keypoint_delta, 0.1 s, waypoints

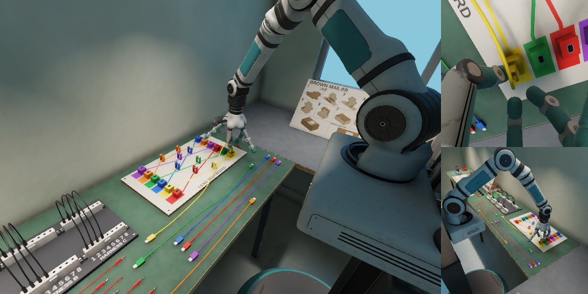R 88 521 863, 0 100 0, 40 0 92, 28, tips 0 -22 147, 112 -36 130, 13 18 146, -13 18 146, -111 -36 131. Base. Camera 1367, 4 54 84, 100 -7 0

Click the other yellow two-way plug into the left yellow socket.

R500443500498501496502501504t500500500i500500500m500500500r500500500l498499498 B500500500
